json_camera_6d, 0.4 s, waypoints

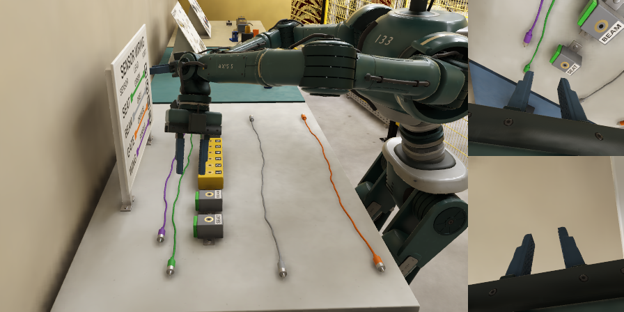R -256 -276 1372, -98 8 18, -15 35 -92, 35. L -90 27 895, -6 100 3, 94 4 33, 36. Base. Camera 568, 0 -89 -45
{"right": {"position": [-0.256, -0.276, 1.372], "rotation": [0.135, 0.933, 0.335, -0.147, 0.353, -0.924], "gripper": 0.035}, "left": {"position": [-0.090, 0.027, 0.895], "rotation": [-0.327, -0.050, 0.944, 0.943, 0.042, 0.329], "gripper": 0.036}, "base": [0.000, 0.000, 0.000]}

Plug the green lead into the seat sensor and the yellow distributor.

{"right": {"position": [-0.242, -0.241, 1.400], "rotation": [0.167, 0.986, 0.012, -0.570, 0.107, -0.815], "gripper": 0.035}, "left": {"position": [-0.116, 0.046, 0.903], "rotation": [-0.139, 0.029, 0.990, 0.988, 0.075, 0.136], "gripper": 0.036}, "base": [0.000, 0.000, 0.000]}
